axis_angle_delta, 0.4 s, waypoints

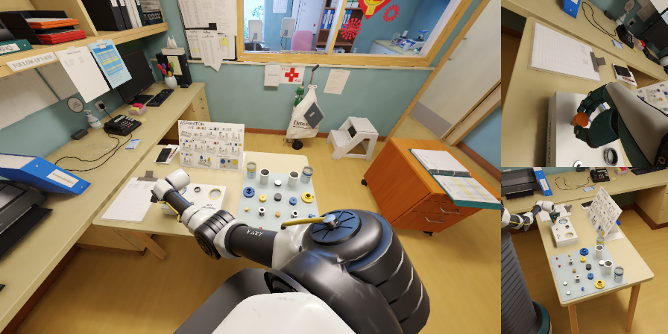R 652 -104 869, 0 1 -100, 98 19 0, 20, tips 15 29 124, 24 63 125, 7 63 125, -10 42 56, -22 42 51. Base. Head -43 45. Camera 52 -57 1561, 52 -48 -71, -68 -73 0

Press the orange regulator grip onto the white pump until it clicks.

position: -0.3 -0.1 0.0; rotation: 0.73 0.33 -0.59 0.1; gripper: 0.5; thumb: 0.2 2.0 -0.7; index: -0.1 -1.1 -0.3; middle: -0.1 -1.0 -0.4; ring: 0.0 0.0 0.0; little: 0.1 -0.1 0.1
base: 0.0 0.0 0.0
